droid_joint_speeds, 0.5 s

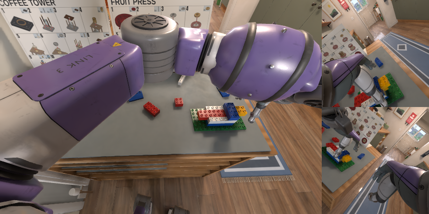R joints 120 93 -88 110 99 -59 -13, 448 -385 161, 0 0 -100, 88 48 0, 40, tips 15 19 124, 23 74 125, 6 75 125, -10 40 66. L joints 113 -13 -91 83 52 -103 110, 465 -180 106, 0 -1 -100, -96 -29 0, 96, tips 15 11 123, 23 -102 126, 6 -102 125, -10 -40 66. Torso joints 424. Base. Head 15 55. Camera 159 19 434, 55 15 -82, 26 -96 0

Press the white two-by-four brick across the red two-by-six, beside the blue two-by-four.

[0.00, 0.00, 0.00, 0.00, 0.00, 0.00, 0.00, 0.58, 0.000, 0.000, 0.000, 0.000, 0.000, 0.000, 0.000, 0.000, 0.000, 0.000, 0.000, 0.000, 0.04, 0.22, -0.02, 0.27, 0.02, 0.07, -0.06, 0.19, 0.000, -0.021, 0.002, -0.001, 0.026, 0.003, 0.000, 0.026, 0.000, 0.000, 0.000, 0.000, 0.001, 0.000, 0.000, 0.000, 0.00, 0.00]
